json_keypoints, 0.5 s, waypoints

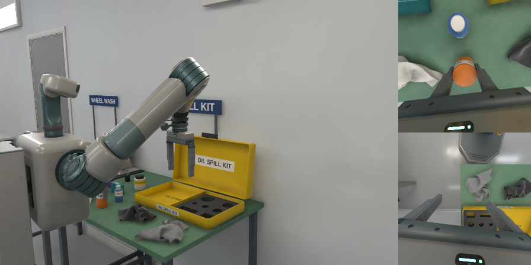R 505 -133 322, 0 0 -100, 0 100 0, 128. L 419 490 62, 0 0 -100, 14 -99 0, 57. Base. Camera -289 -1204 697, 63 76 -16, 77 -64 -1
{"right": {"points": [504.8, -132.7, 442.4, 504.6, -206.9, 322.5, 504.7, -58.9, 322.3]}, "left": {"points": [418.5, 490.1, 182.5, 424.0, 451.8, 62.6, 413.0, 528.0, 62.4]}, "base": [0.0, 0.0, 0.000]}

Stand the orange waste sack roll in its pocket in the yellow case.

{"right": {"points": [504.9, -132.9, 442.3, 504.7, -207.1, 322.4, 504.9, -59.1, 322.3]}, "left": {"points": [418.7, 490.3, 214.2, 423.9, 454.6, 94.2, 413.6, 525.7, 94.1]}}
